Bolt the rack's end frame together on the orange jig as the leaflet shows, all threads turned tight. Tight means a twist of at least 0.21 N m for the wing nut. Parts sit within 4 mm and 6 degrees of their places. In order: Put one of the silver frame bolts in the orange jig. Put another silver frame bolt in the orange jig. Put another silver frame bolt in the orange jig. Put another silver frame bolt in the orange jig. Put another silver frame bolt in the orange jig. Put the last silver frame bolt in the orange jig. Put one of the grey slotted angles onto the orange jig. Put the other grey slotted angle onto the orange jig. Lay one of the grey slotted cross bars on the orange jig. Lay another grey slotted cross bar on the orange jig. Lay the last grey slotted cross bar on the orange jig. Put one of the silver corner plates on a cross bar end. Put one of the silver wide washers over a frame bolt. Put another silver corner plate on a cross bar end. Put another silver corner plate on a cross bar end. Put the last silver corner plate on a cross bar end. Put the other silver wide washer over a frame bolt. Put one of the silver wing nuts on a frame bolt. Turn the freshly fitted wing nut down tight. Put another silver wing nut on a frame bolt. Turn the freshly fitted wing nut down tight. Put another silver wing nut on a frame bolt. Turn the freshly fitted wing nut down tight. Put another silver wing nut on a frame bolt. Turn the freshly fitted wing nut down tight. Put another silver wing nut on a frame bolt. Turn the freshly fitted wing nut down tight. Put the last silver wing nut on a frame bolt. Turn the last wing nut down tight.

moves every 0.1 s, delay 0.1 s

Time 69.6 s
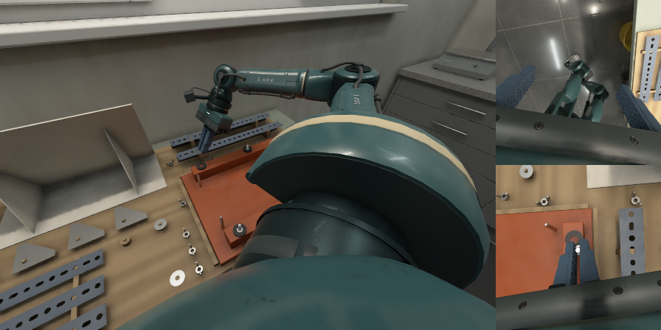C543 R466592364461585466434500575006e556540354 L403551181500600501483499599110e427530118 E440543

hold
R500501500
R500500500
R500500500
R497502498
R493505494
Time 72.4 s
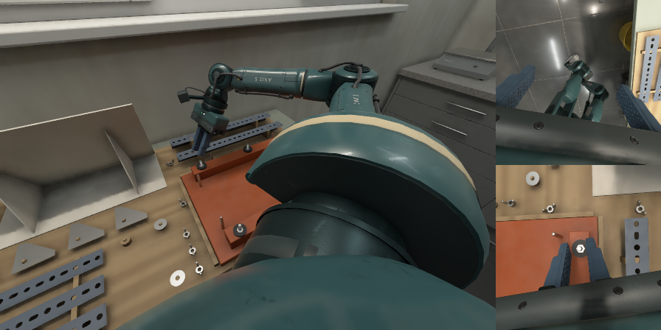C543 R463586364462587468435500576030e553540355 L403551181500600501483499599110e427530118 E440543

R508492542507503492500
R509507548508503490500e482499507 Le500501500
R510513550508504490500
R510514550508504490500
R511516549507504489500
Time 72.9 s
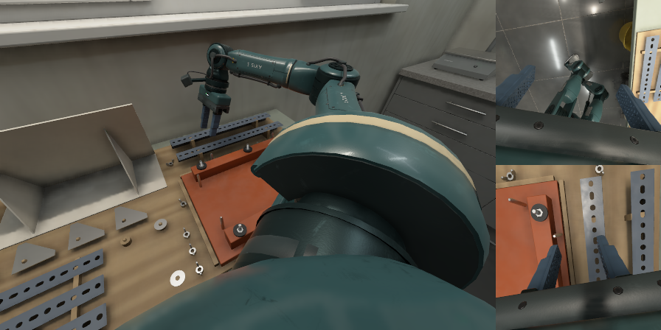C543 R468587389476595482440500580049e543541358 L403551181500600501483499599110e427531118 E440543

R511516549508504489500
R511515549508504490500
R511515549508504490500
R510516546507503490500
R508517541506503491500
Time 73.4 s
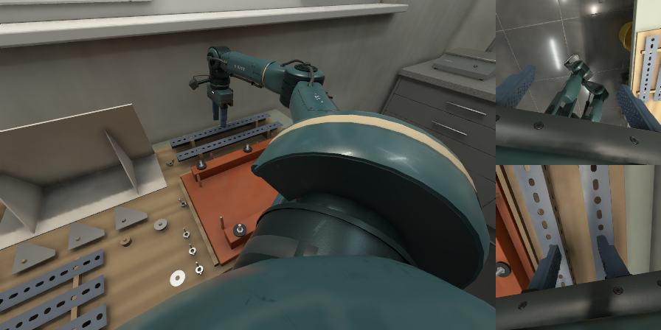C543 R473595415494600495447501585049e524542360 L403551181500600501483499599110e427531118 E440543

R505516527505502494500
R503513514503501496500
R502507506
hold
hold
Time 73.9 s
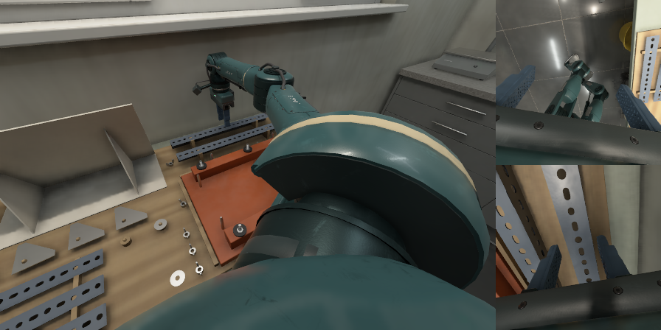C543 R474600423500600499449501586049e513544359 L403551181500600501483499599110e427531118 E440543

hold
R500505500
R500510500
R500514500
R500514500
R500510500
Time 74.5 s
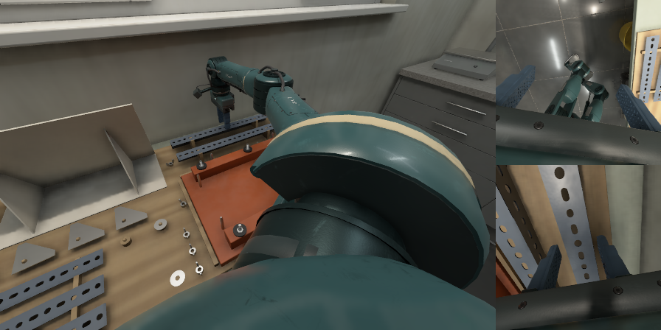C543 R475605423500600500449500586049e513546359 L403551181500600500483500599110e427530118 E440543

R500506500
hold
hold
R500500500501500500460
R500500500500500500460
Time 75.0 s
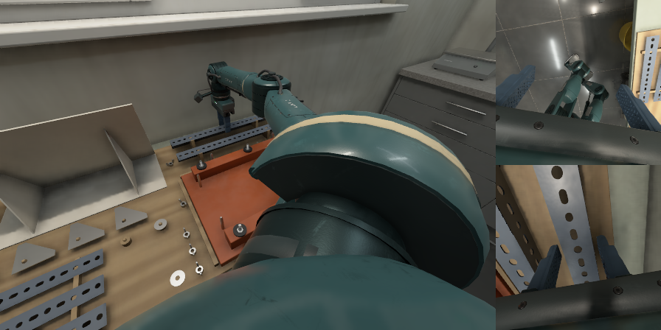C543 R474607423500600500449500586047e513547359 L403551181500600500483500599110e427530118 E440543

R501500500500501500460
R500500500500500500490
R500500500500500500490
R500500500500500500490
hold
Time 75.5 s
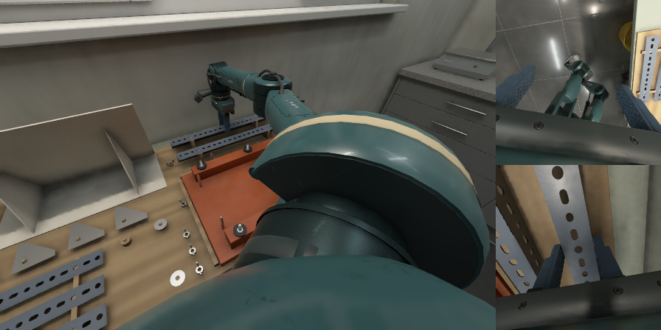C543 R474607423500600500449500586039e513547359 L403551181500600500483500599110e427530118 E440543

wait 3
R499492502
R498484503
R498474502
R500467499
R506468493
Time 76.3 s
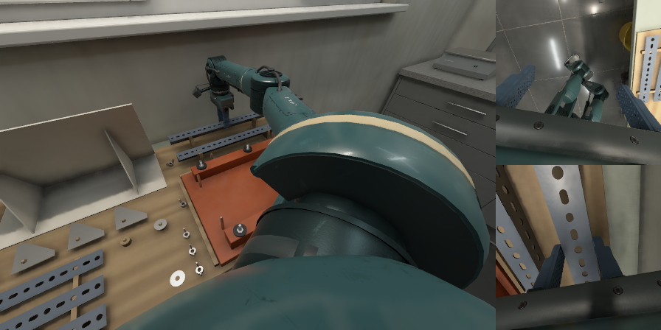C543 R474599424500600500449500586039e512543359 L403551181500600500483500599110e427530118 E440543

R512473485
R519480476
R524485468
R528487462
R530486459
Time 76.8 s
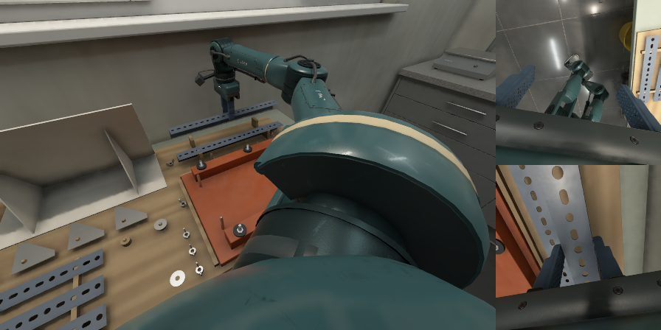C543 R484588412500600500449500586039e540540359 L403551181500600500483500599110e427530118 E440543

R531487457
R532488456
R531489457
R530491459e540500478
R524496468e531501481
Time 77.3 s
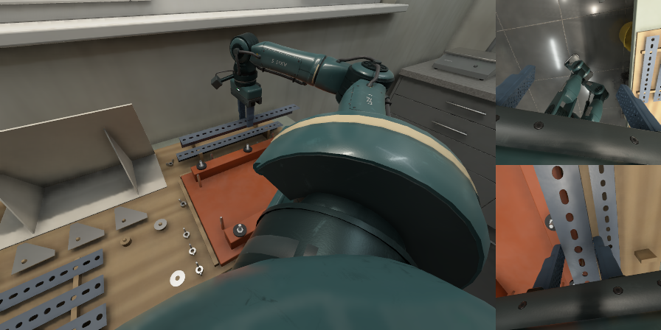C543 R501583389500600500449500586039e566538348 L403550181500600500483500599110e427531118 E440543

R515501479e520501487
R507502489e510500494
Re504501497
R500499500
R500499500
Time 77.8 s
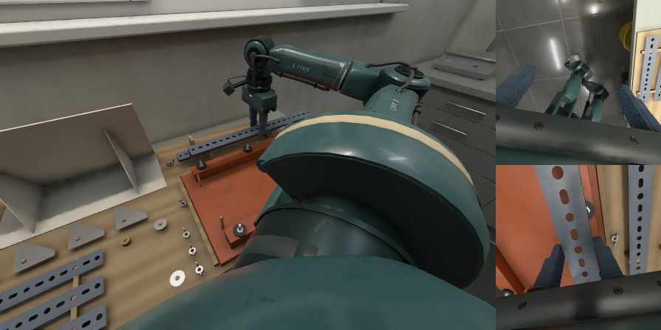C543 R507583381500600500449500586039e571539345 L403550181500600500483500599110e427530118 E440543

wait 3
R500498499
hold
hold
R499499500
R494499501
R488500502
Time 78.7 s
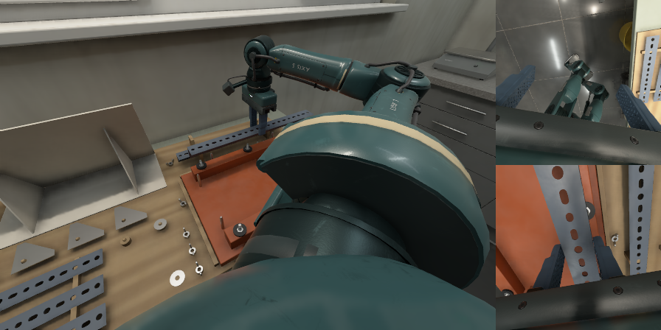C543 R506583381500600500449501586039e570539345 L403550181500600500483500599110e427530118 E440543

R482506502
R481512502
R488513502
R496512501
R500506500
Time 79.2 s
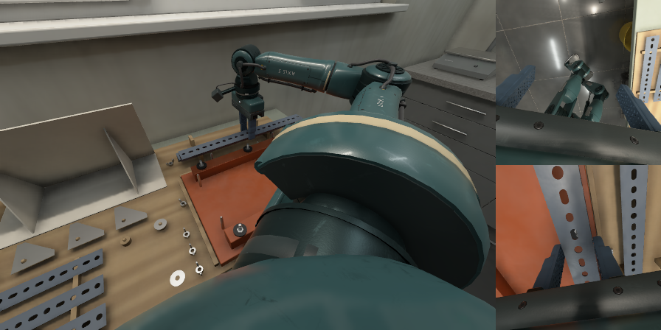C543 R499589382500600500449501586039e565539349 L403550181500600500483500599110e427530118 E440543

R501501499
hold
hold
hold
R500500500
R499501501
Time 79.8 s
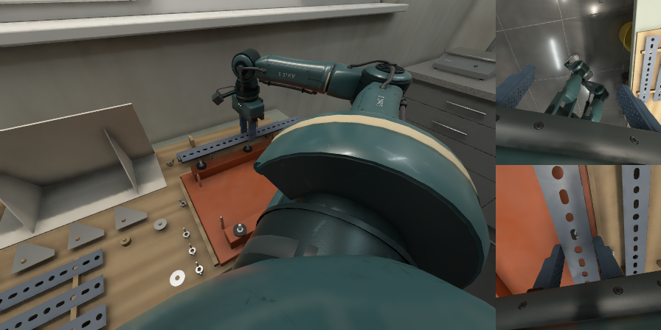C543 R499590382500600500449500586039e566539349 L403550181500600500483500599110e427530118 E440543

R499503501
R500504500
R501504499
R500503499
R500503500
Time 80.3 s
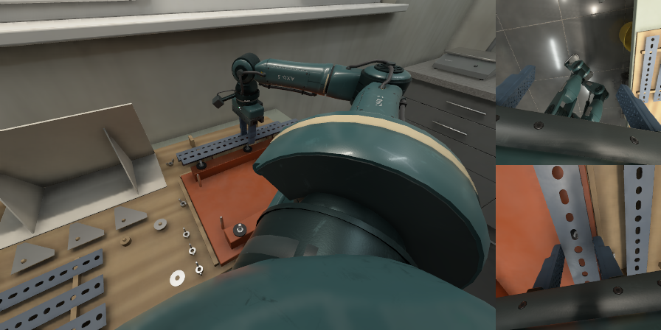C543 R499593382500600500449500586039e565539349 L403550181500600500483500599110e427530118 E440543

R500503500
R500503500
R500504499
R500504499
R500504499
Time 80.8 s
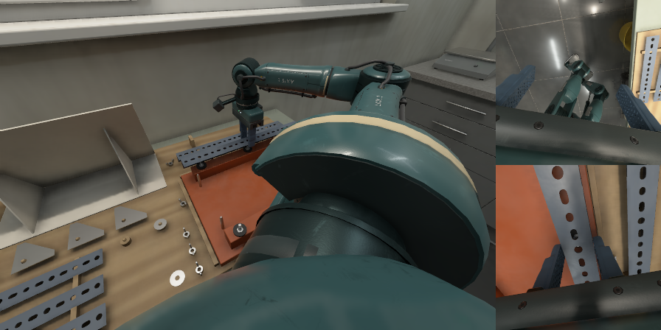C543 R499596382500600500449500586039e565539349 L403550181500600500483500599110e427530118 E440543

R500504499
R500504500
R500503500
R500503500
R500503499
